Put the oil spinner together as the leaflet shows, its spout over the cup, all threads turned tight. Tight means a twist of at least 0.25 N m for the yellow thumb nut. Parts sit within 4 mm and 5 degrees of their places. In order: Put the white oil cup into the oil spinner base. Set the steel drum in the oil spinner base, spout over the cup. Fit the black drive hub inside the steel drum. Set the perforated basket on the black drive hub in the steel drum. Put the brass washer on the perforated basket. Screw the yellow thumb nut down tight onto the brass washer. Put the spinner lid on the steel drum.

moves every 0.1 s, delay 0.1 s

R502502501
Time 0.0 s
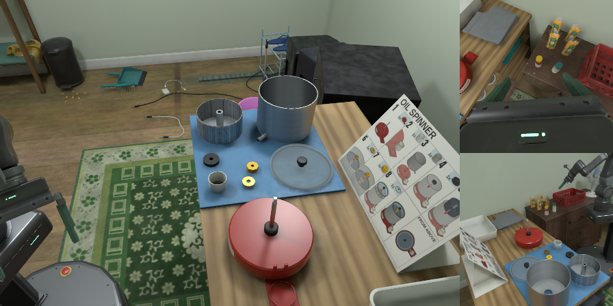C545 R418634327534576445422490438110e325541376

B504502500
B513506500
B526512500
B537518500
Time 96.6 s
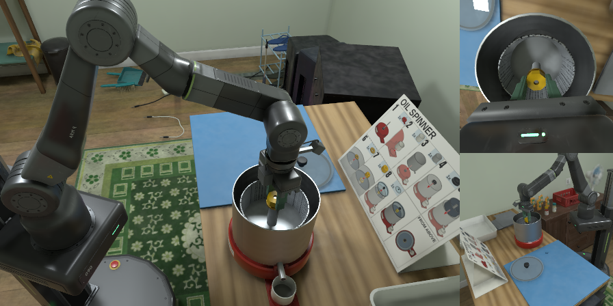C545 R527666382500600500538500407036e448560389

hold
R498501500500488501500
R498501500500467500500
R499500500500453500500
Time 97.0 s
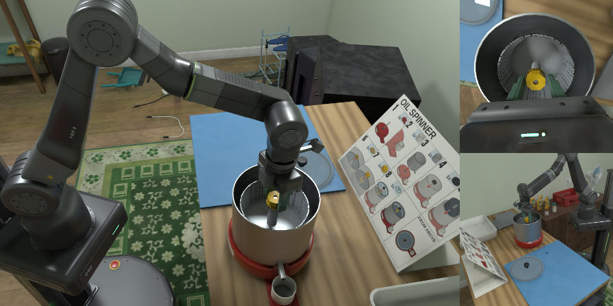C545 R527666382500600500551500414047e448560389

R499500500500449500500
R499501500500448500500
R499500500500448500500
R499500500500449500500
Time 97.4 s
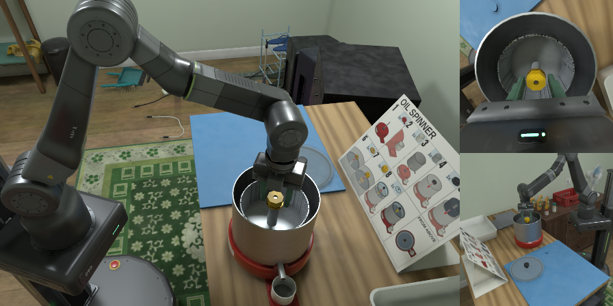C545 R527666382500600500597500474047e448560389

R499500499500449500500
R498500499500448500500
R498500499500448500500
R499501500500449500500
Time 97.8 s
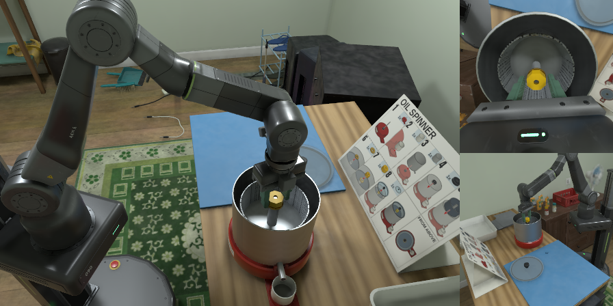C545 R527666382500600500586500550047e448559389

R499501500500449501500
R499500500500448501500
R499500500500448500500
R499500499501449500500
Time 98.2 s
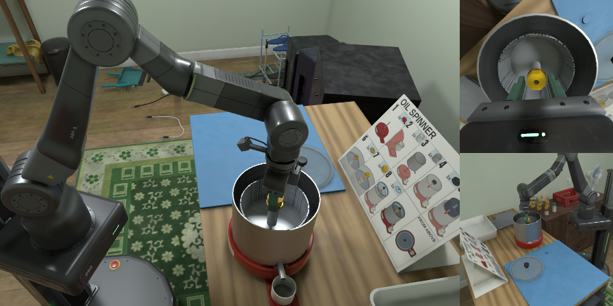C545 R527666382500600500516500599047e448560389

R499500499500449500500
R499501500500449500500
R498501500500449500500
R498500499500448500500
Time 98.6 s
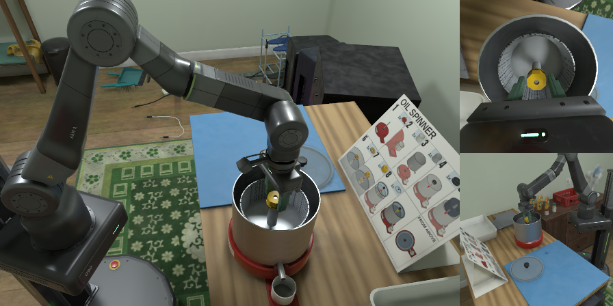C545 R527666382500600500450500587047e448560389

R499500499500448500500
R499500500500449500500
R499500500500449500500
R499500500501448500500
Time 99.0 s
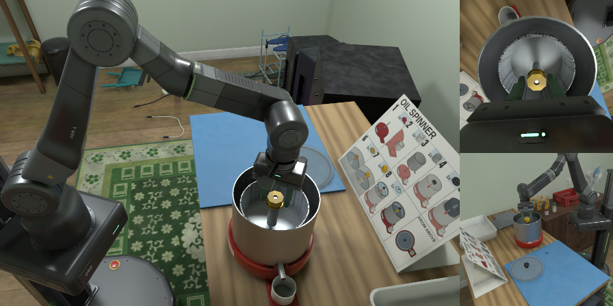C545 R527666382500600500403500526047e448560389

R499501500501448500500
R498501499500449500500
R498500499500449499500
R499500500500449499500
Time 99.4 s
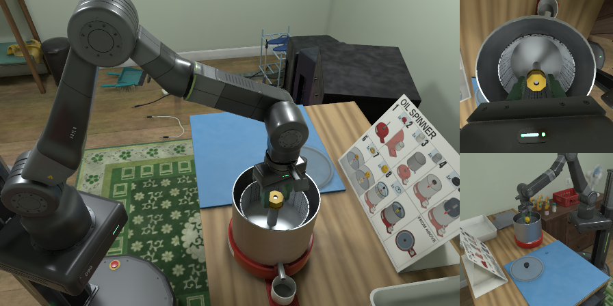C545 R527666382500600500413500450047e448560389

R499500500500449500500
R499500500500460500500
R499500499500481500500
R499501499500495500500
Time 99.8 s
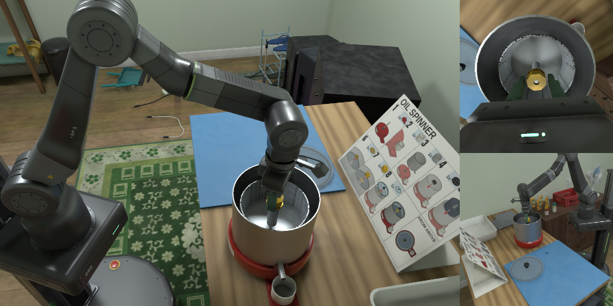C545 R527666382500600500461500408047e448560389

R499501500
R499500500500501500460
R498500500500501500460
R498500499500500500460
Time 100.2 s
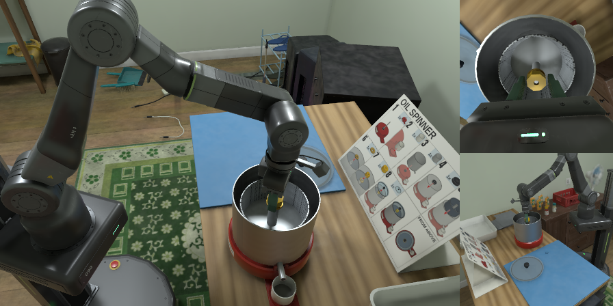C545 R527666382500600500462500408047e448560389

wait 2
R499501499500500500490
R499501499500500500490
R499501499500500500490
hold
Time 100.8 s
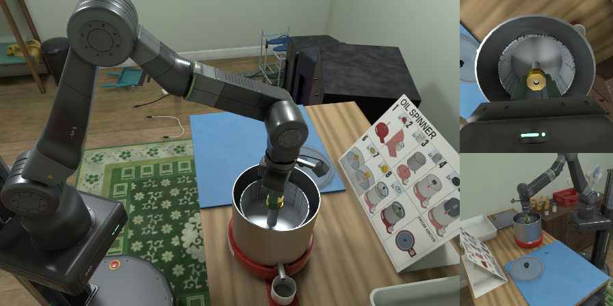C545 R527666382500600500462500407036e448560389

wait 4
R499501499500522500500
R499501499500544499500
R499501499500551499500
R499501499500551500500
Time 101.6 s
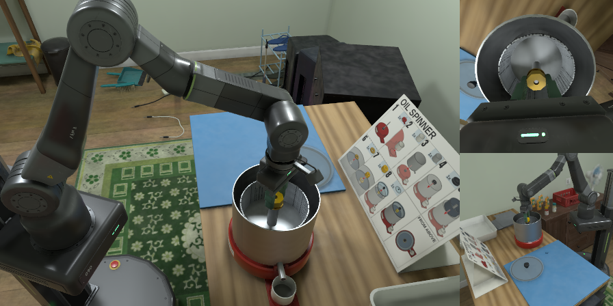C545 R527666382500600500421500438036e448560389

R499501499500552500500
R499501499500552500500
R499501499500551500500
R499501499499551500500
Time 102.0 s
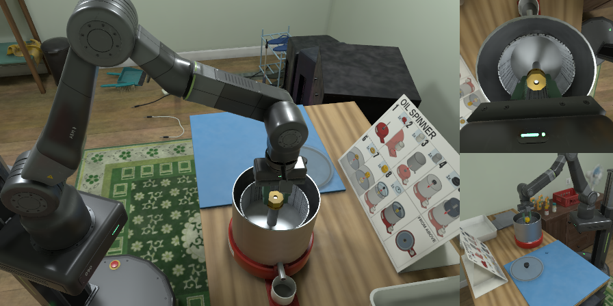C545 R527666382500600500400500502036e448560389

R499501499499552500500
R499501499499552500500
R499501499499552500500
R499501499499551500500
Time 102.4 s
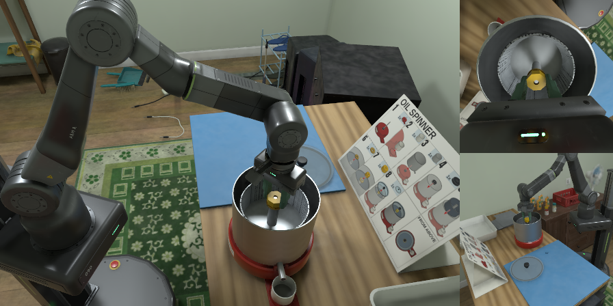C545 R527666382500600500431500573036e448560389

R499501499499551500500
R499501499500552500500
R499501499500552500500
R499501499500551500500
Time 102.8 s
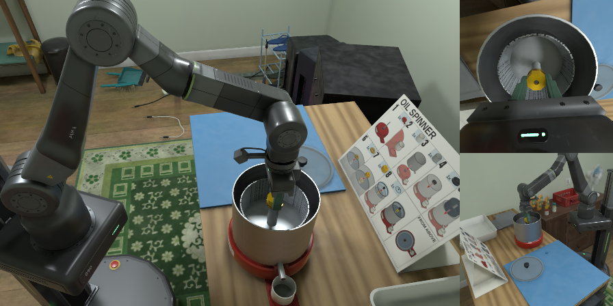C545 R527666382500600500513500599036e448560389

R499501499500551501500
R499501499500552501500
R499501499500552500500
R499501499500552500500
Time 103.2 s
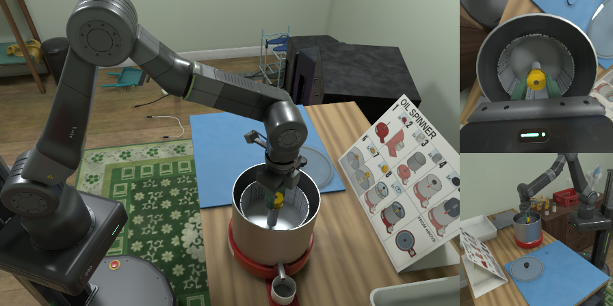C545 R527666382500600500579500561036e448560389

R499501499500552500500
R499501499500551500500
R499501499500551500500
R499501499500552500500
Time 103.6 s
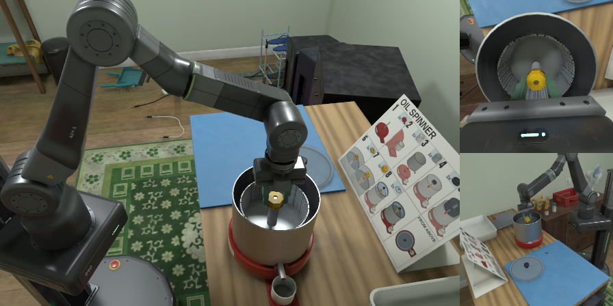C545 R527666382500600500600500498036e448560389

R499501499500552500500
R499501499500552500500
R499501499500552500500
R499501499500548500500
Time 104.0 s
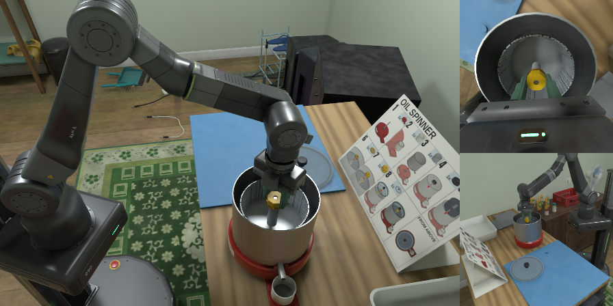C545 R527666382500600500568500427036e448560389

R499501499500529500500
R499501499500510500500
hold
hold
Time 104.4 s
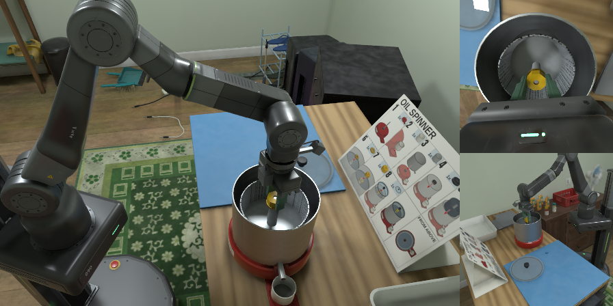C545 R527666382500600500538500407036e448560389

R499501499500500500511
hold
hold
hold
R499500500500496500500
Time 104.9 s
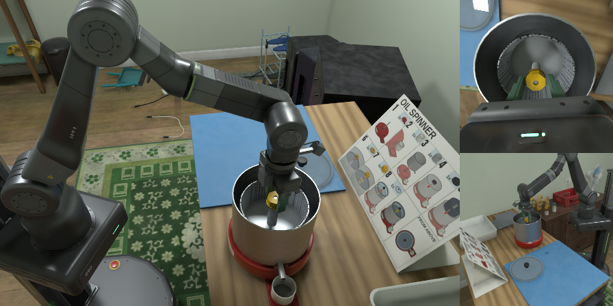C545 R527666382500600500538500407047e448560389

R498499500500478500500
R498500500500458500500
R499500500500450500500
R499501500500449500500
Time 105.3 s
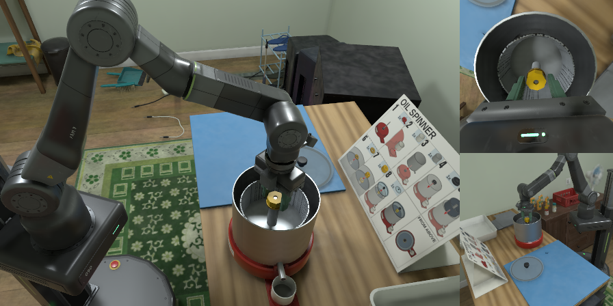C545 R527666382500600500573500431047e448560389

R499501500500448500500
R499500500500448500500
R499500499500449500500
R499500499500449500500
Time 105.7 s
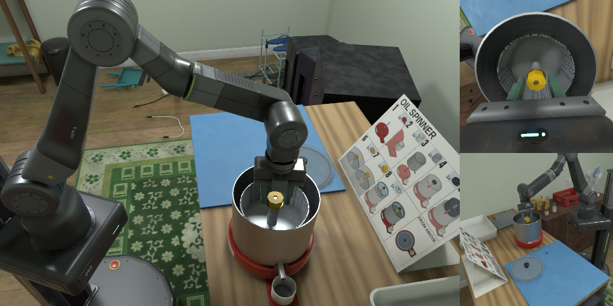C545 R527666382500600500600500503047e448560389

R499500499500448500500
R499500500500448500500
R498501500500449500500
R498501500500449500500
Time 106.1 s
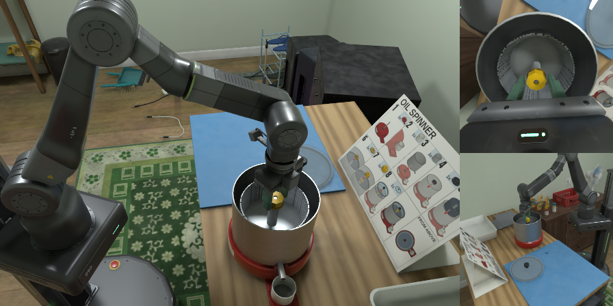C545 R527666382500600500568500573047e448560389

R499500500500449500500
R499500499500449501500
R499500499500448501500
R499501500500448500500
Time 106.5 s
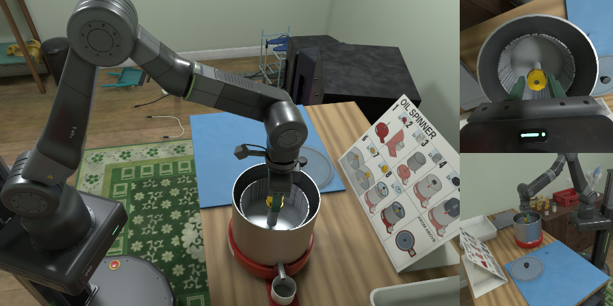C545 R527666382500600500497500600047e448560389

R499501500500449500500
R499500500500449500500
R499500499501448500500
R498500499501452500500
